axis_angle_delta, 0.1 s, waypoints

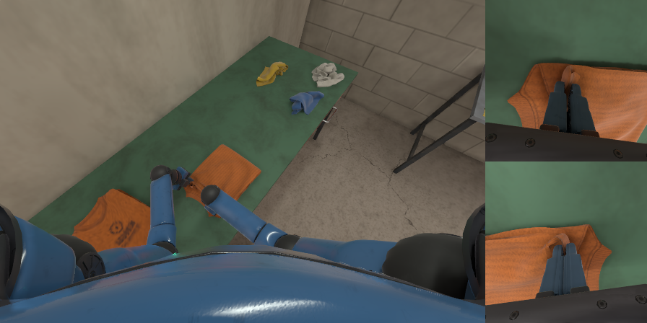R 362 102 864, 11 -4 -99, -78 61 -11, 4. L 493 262 863, 30 -23 -93, 73 -57 38, 8. Base. Head 0 60. Camera 97 0 1749, 50 0 -87, 0 -100 0

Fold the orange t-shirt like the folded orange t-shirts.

right position: -0.3 -0.3 -0.5; rotation: -0.30 0.92 0.25 0.1; gripper: 0.0
left position: -0.3 -0.3 -0.4; gripper: 0.6
base: 0.0 0.0 0.0
head: -0.5 -0.1
